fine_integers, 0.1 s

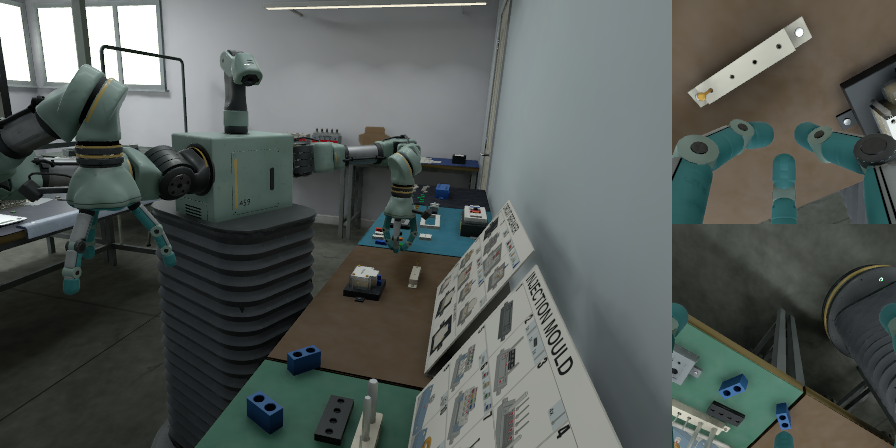R 313 -477 242, 0 0 -100, -49 87 0, 142, tips 0 -82 147, 71 41 147, -71 41 147. L 363 297 97, 0 -1 -100, 37 -93 1, 19, tips 0 18 146, 15 -9 147, -15 -9 147. Base. Camera 958 -755 485, -59 76 -26, 78 62 4
31307,-47654,24151,-7924,30381,-22,14210,0,-8184,14667,7071,4081,14674,-7072,4081,14673,36327,29745,9656,30786,5839,-97,1904,0,1764,14643,1503,-885,14676,-1517,-868,14662,0,0,0

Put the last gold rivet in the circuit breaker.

31329,-47678,24120,-7922,30388,-5,14210,0,-8180,14669,7068,4079,14675,-7068,4079,14675,38989,36191,6856,30862,5802,-22,1866,0,1760,14639,1546,-897,14686,-1451,-901,14658,-9,1,-4
